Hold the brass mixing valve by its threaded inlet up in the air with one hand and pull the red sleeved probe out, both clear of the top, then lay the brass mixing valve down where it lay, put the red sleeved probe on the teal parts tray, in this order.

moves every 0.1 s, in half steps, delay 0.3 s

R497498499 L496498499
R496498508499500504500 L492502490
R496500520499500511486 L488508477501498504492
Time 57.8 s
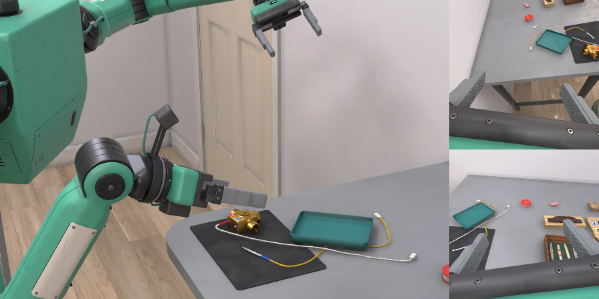C522 R500617498586536536545478413110e399673479 L535605672540554426409533475110e431595753

R496498537499498517500 L483516455503494508500
R495498554500498525488 L477522438503492509492
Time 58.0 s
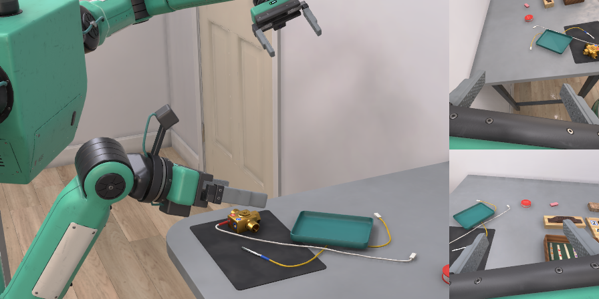C522 R500617498586536536545478413110e400673479 L535605672540554426409533475110e431595753

R495498567498498532500e570462483 L470530424504492511500
R492496577497498535488e585456490 L466538417504490513492
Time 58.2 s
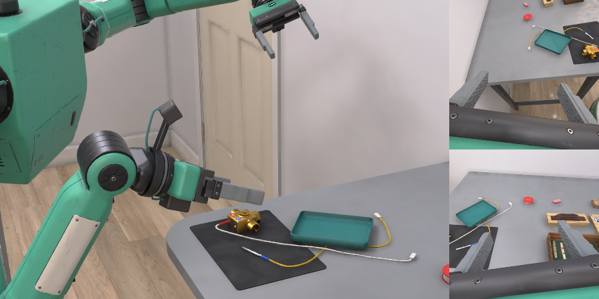C522 R500617502583542537547482414096e403671476 L533607667540556427409530473102e433599752

R491494579498496537500e585444482 L464542413504490513500
R491494579498496537488e578426468 L462542413504490513491
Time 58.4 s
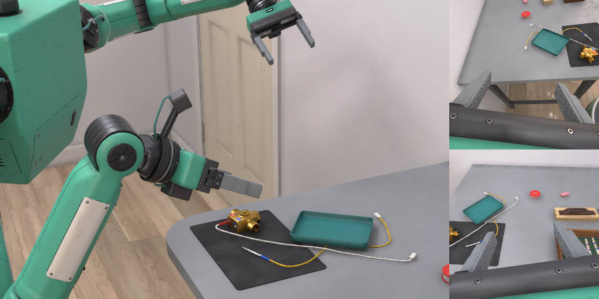C522 R500617510577552537550487414083e410667474 L530610659539559429408527471094e436603751

R490494577498498539500e575416464 L461544414504490513500
R488496578500498538487e575416477 L459548415504490513492
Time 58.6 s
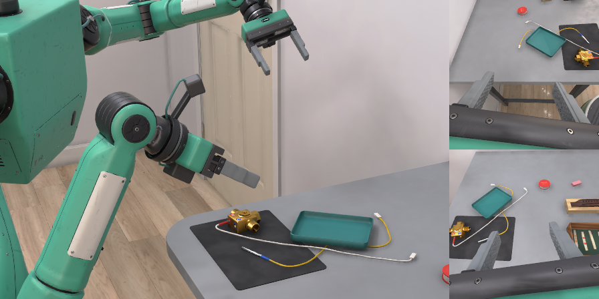C522 R499617519569562537552493415071e419661473 L526615650539562432408522468086e440609749

R491496566500496532500e564432489 L464542430503492509500
R493496547499496522500e546452497 L473528450502496506500e537564458
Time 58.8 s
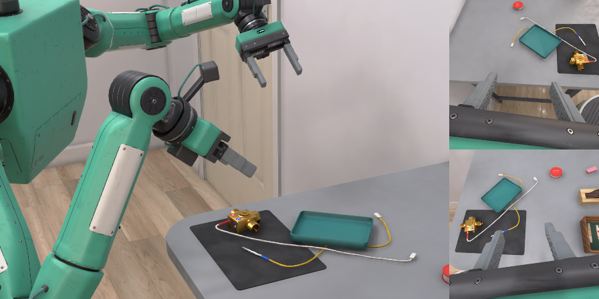C522 R498616527559571537553500415059e427652469 L522620641538565435408518464077e446614745

R493494534501498516500e532466502 L480520465502498506500e531622428
R493494530501498515500e528470503 L482520472502498506500e524654401
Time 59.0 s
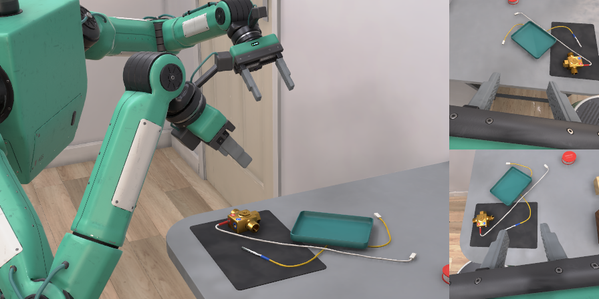C522 R498616535550578537554506416046e434644467 L519625633538567437409515462069e451620741

R497496528501498515500e527472506 L483522474501496504500e515638396
R495496535501498516488e532466508 L480526467502496506491e511622389
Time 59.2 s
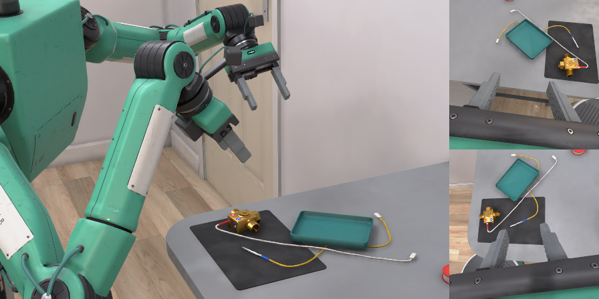C522 R497616539544581537554509416046e438640467 L517627629537569437409514461069e454631735

R492494551499498523500e544452513 L471538451503494508500e506626361
R492492564499498528487e554440518 L462548439505492509488e494622344
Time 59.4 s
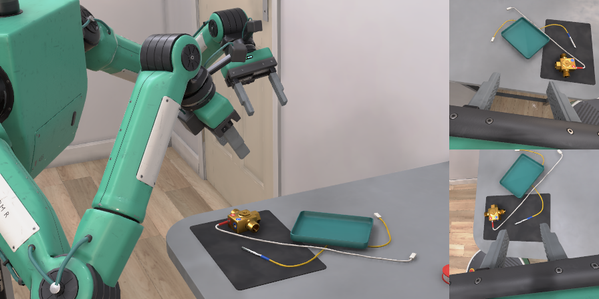C522 R497615541541583538554511416046e440638468 L515629627537569438409513461069e455640729

R491492566499498530500e553434518 L457556434505492509500e477604351
R491492560499498528500e544436517 L454562431504492511493e460584370
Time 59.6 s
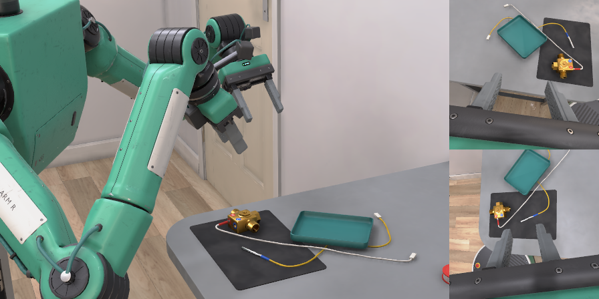C522 R497615547532587538553517417034e446632469 L512634621536571439410510458060e455660710

R492492545499498522500e532452514 L452564432504492511500e450568388
R493494530501500515500e520470510 L452562434503494509500e443554405
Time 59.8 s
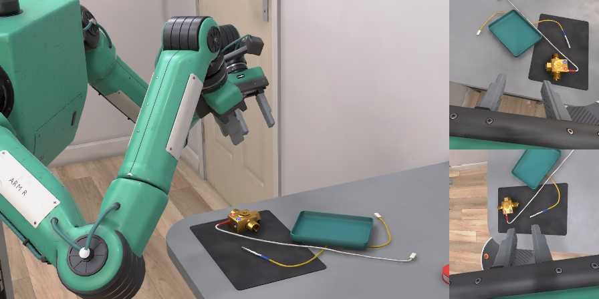C522 R496615553524589538552521417022e449628470 L509638616536572441410508456052e454666701

R495496516 L457556441503494509500e445542424
R497498505 L462548450503494508500e450530441
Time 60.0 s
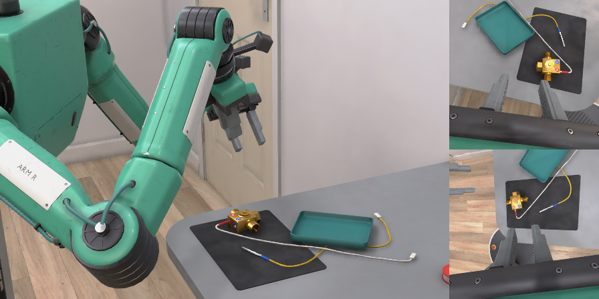C522 R495614560513592537550526417022e455619473 L503647607534575443412504453045e447679682

R498498501500498500500 L473536463504496505500e463520458
L481524475501498504500e476512472
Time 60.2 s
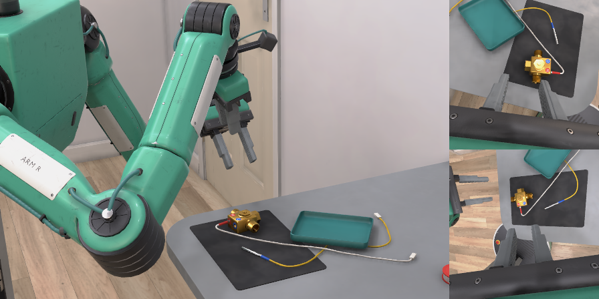C522 R495614562511592537549528417022e457617473 L498654600532577445413502451045e441684673

L490510489e489504487
hold
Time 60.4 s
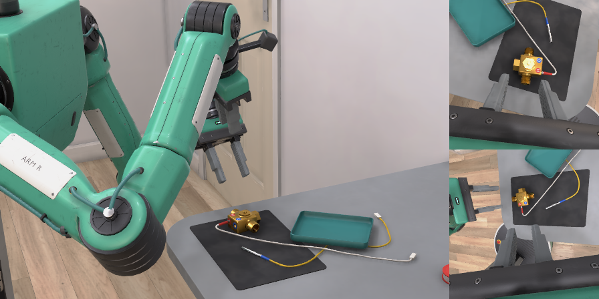C522 R495614562510592537549528418022e457617474 L495658596532578446413501450045e436686668

hold
hold
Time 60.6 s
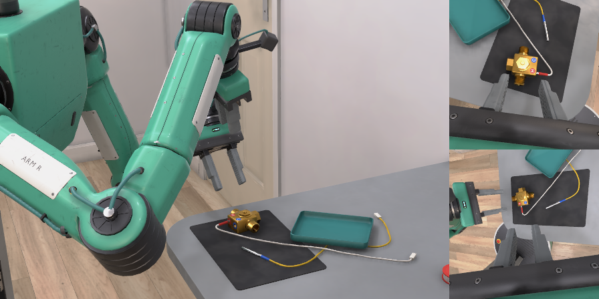C522 R495614562510592537549528418022e457617474 L494660594531579446414500450045e434687667

hold
hold
R496498501
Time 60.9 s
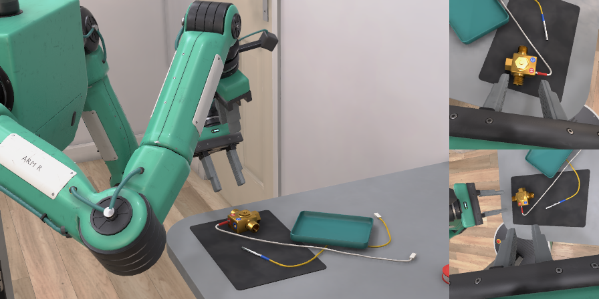C522 R495613562510592537550528418022e457617474 L494660594531578446414500450045e434687667

L496498501
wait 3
L503512501
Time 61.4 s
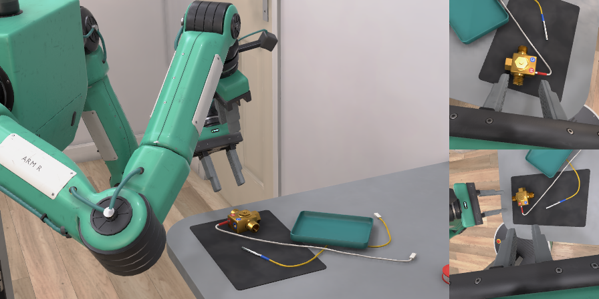C522 R495613562510592537550528418022e457617474 L494659594531578446414500450045e434687667

L504526501502498499500e471508489
L508542499e452514476
L509550497500498500500e444516470
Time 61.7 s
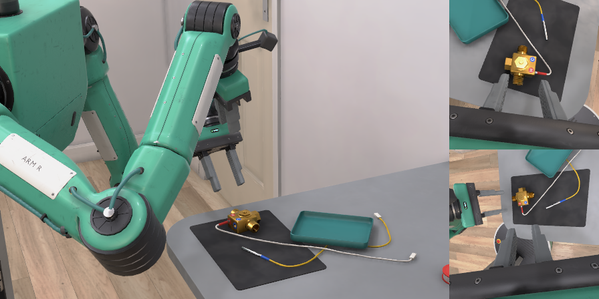C522 R495613562510592537550528418022e457617474 L494661594531578446414500450045e434687667

L509550495e449514469
L508540491e463508477
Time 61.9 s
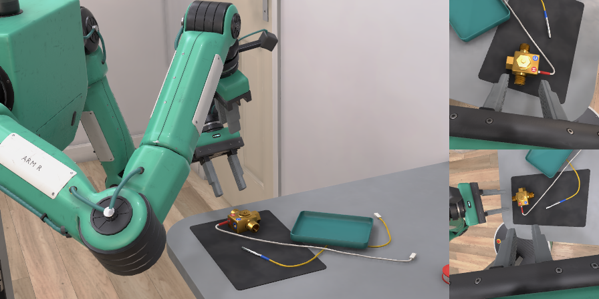C522 R495613562510592537550528418022e457617474 L495665594531579447414500449045e428688665

L506530492e475504483
L503522495e480504484
